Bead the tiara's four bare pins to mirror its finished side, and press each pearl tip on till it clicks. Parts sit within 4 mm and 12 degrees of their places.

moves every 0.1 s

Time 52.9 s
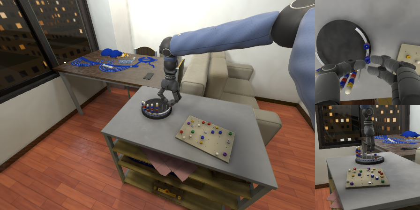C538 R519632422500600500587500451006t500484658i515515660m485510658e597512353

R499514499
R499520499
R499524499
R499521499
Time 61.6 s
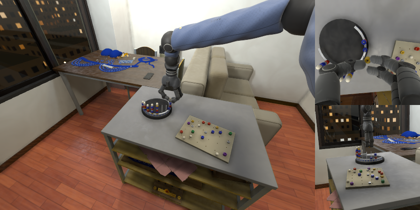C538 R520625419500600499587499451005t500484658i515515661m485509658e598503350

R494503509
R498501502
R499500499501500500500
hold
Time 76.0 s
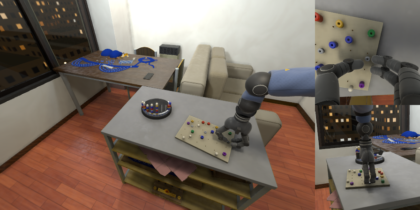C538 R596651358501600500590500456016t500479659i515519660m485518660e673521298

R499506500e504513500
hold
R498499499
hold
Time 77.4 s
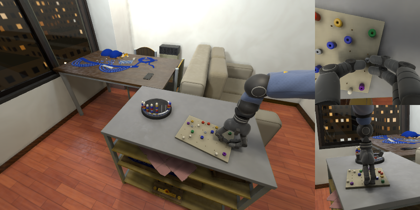C538 R596653358500600500590500456006t500485658i515514660m485512659e674524298

Rt500504499i500496499m500498500
hold
Ri500495498
R499496499t500504498i500494498m500499500
R499491499
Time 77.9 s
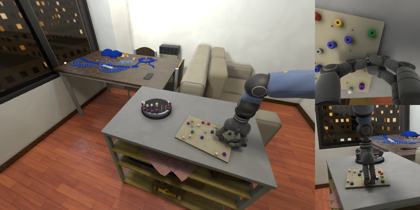C538 R596652358500600500590500456004t500486658i515515661m485510659e674524298

R497481501
R492469505
R482465513i500495497
R471467522t500503499e477478523
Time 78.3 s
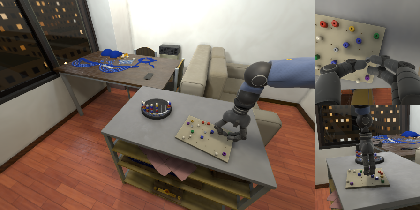C538 R591640362500600501590500456004t500486658i515515661m485510659e672519299

R463474530t500502499e469479533
R457482534500501500500m500501500e465486539
R456489534i500496498e464491539
R456491534500501500500t500502499e462492538
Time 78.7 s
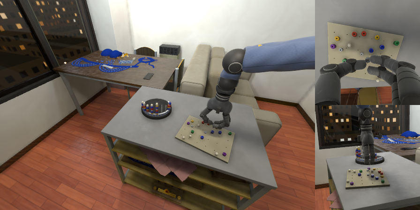C538 R574634376501600500589499455004t500486659i515514661m485510659e657510314

R456490534e462494536
R455489534501501500500e461495534
R456490534e461497532
R456491534501501500500e460498530
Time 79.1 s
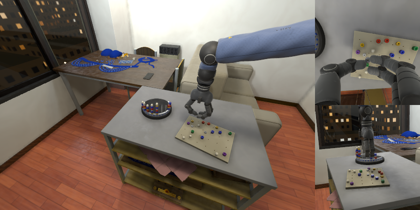C538 R556630391501600500589499453004t500486659i515514661m485511659e639507330

R456491534e459498528
R455490535501501501500e457499527
R455490534i500495498
R456490534501501500500
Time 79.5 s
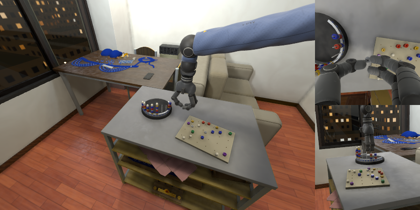C538 R537627406501600500588499452004t500486659i515514661m485511659e620506341

R457492534
R457493533501501500500i500496498
R463497528
R474502519
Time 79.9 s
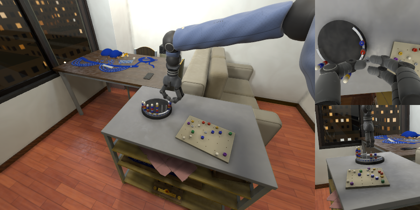C538 R521625419501600500587499451004t500485659i515514661m485511659e601507350

R486504510
R495502504
hold
R499499499
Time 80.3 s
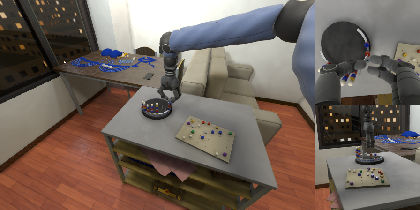C538 R519626421501600500587500451004t500485659i515514661m485511659e597508352

hold
hold
hold
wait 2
R500504499
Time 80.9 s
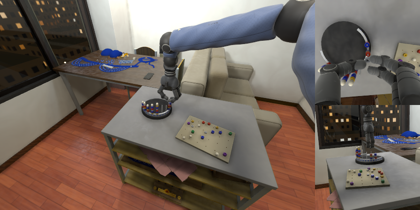C538 R519627421501600501587500451004t500485659i515514661m485511659e597509352

R501510500
R500512500
R499510500e498507503
R499508499e498504502
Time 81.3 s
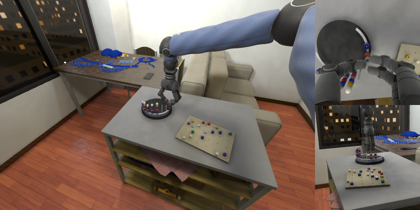C538 R519632422501600500587500451004t500485659i515514661m485511659e597511353

R499506499e500506502
R499508499e498509504
R499510499
R499506499
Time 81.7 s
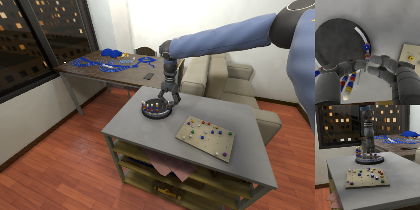C538 R519636422501600500587500451004t500485659i515514661m485511659e596513354

hold
R499499499
R499499499
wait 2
Rt500501499i500498499
R499499499t500501500i500499500
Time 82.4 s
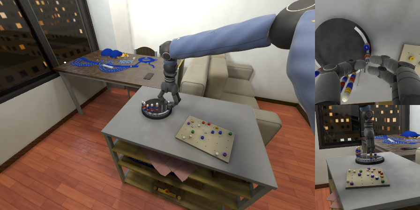C538 R519636422501600501587500451005t500485659i515514661m485511659e597513354

Rt500498500i500502500m500502500
R499497499t500497500i500503500m500503500
R499490499t500495500i500505500m500505500
R501483498t500496500m500506501
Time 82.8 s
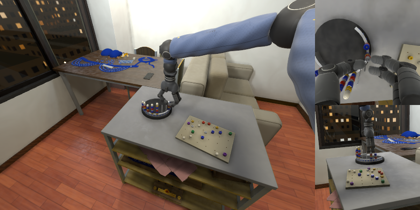C538 R519634421501600501587500451012t500482659i515518661m485514659e597513353

R509478490500501500500i500502500
R519476481500502500500i500500499
R529485472500504500500
R535497466499505500500
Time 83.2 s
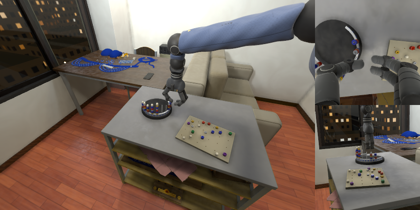C538 R529627413501600501585500448015t500480659i515518660m485518659e607508348

R538505464499506500500e543502481
R538507464499508500500
R537507464499509500500
R537507464500509500500
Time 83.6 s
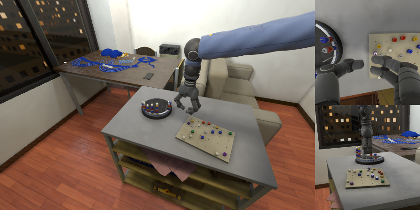C538 R545630398500600501579500438015t500480659i515518660m485518660e626509339

R537507464500508500500
R538507464499508500500e539507475
R537509465499507499500e537507475
R535513467499507499500e536510475
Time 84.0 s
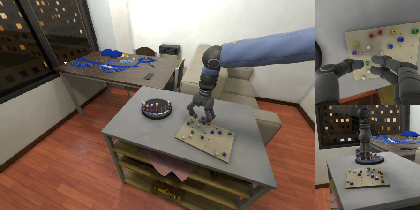C538 R561635383501600501571500430015t500480659i515518660m485518660e643512328

R530523471499505500500e530517480
R523529478499503500500
R513527487
R505521494
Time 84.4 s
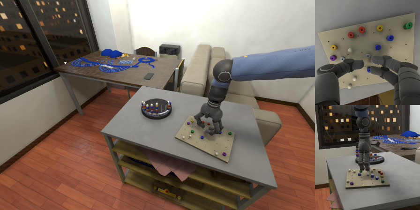C538 R569646375500600500568500427015t500480659i515518660m485518660e653519322

R500511498
hold
R499499499
hold
hold
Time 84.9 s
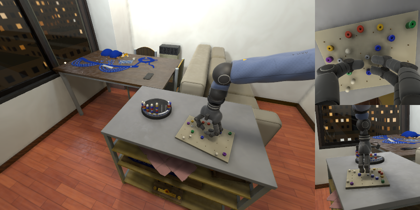C538 R570648375500600500568500427015t500480659i515518660m485518660e653521323

hold
R499503500
R498507500501501500500
R498510500
R499509499
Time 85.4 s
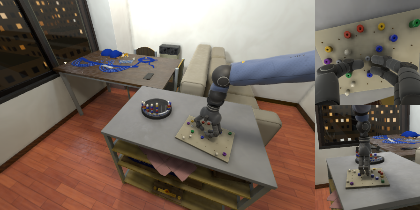C538 R570651375500600501568500426015t500480659i515518660m485518660e653523323

R499506499
hold
hold
R499499499
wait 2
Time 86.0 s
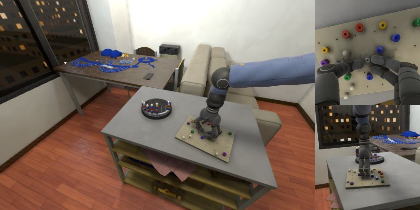C538 R570653375500600501568500426015t500480659i515518660m485518660e653524324

hold
Rt500506500i500495500m500496501
hold
Ri500495500m500495500
Rt500500499i500499500m500499499
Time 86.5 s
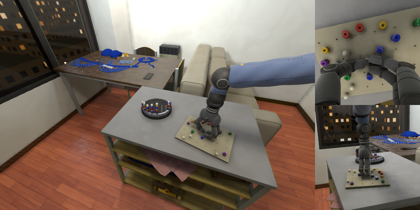C538 R570653375500600501568500426006t500485659i515514660m485514660e653524324

Rt500502498i500498499m500498499
Rt500504497i500497498m500498498
Ri500496498m500497499
Rt500504498
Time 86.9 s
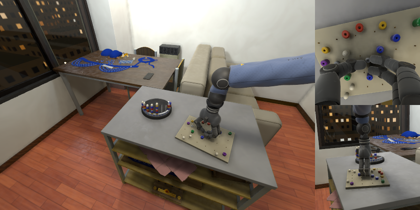C538 R570653375500600501568500426005t500486658i515515660m485511659e653524324

hold
Ri500495497
Rt500504498m500499499
R499496499i500494497
R499491499
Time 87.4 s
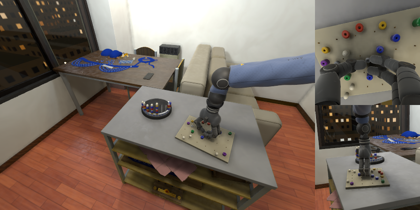C538 R570653375500600501568500426004t500486658i515515660m485510658e653524324

R497482501
R493473503e495484499
R485466509
R475465517
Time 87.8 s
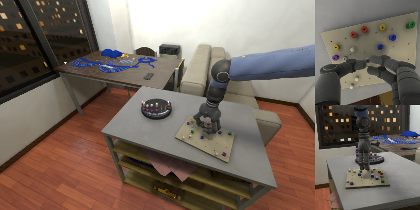C538 R567643377500600501568501426004t500486658i515515660m485510658e651517324

R466470523
R459478527
R457484529e459491528
R457487529e457492527
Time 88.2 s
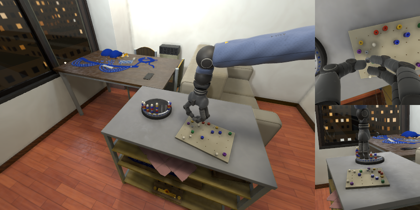C538 R551634389501600500568500426004t500486658i515515660m485510658e636512333

R457487529500500500500
R457487529t500503499m500500501
R456487529
R456488529
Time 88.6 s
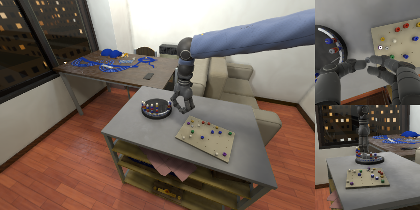C538 R533628401501600499568499426004t500486659i515515660m485510658e618509344

R457489529t500504498i500495498e451488517
R458490528e447481513
R464493523t500503498e457490511
R475501516i500496498
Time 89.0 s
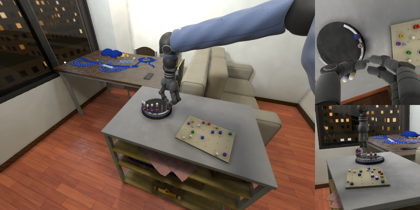C538 R517625413501600499568499426004t500486659i515515661m485510659e598504350

R487504510t500502499m500501500
hold
R499500500
hold
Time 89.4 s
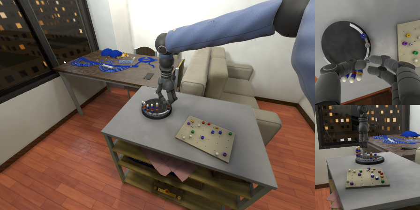C538 R513626416501600500568500426004t500486659i515515661m485511659e594505351

hold
hold
hold
hold
R500504499
